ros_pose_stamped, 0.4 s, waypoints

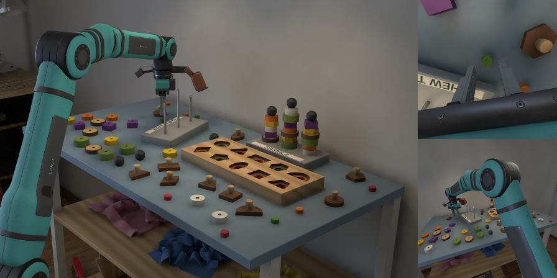R 602 604 866, 0 0 -100, 26 97 0, 36. Camera 119 -1398 1512, 29 89 -34, 95 -31 1
pose: {position: {x: 0.6015, y: 0.6045, z: 0.8661}, orientation: {x: -0.131, y: -0.991, z: 0.001, w: 0.001}}
gripper: {position: 0.0359}

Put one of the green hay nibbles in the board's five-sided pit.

pose: {position: {x: 0.6009, y: 0.6044, z: 0.8404}, orientation: {x: -0.132, y: -0.991, z: 0.002, w: 0.001}}
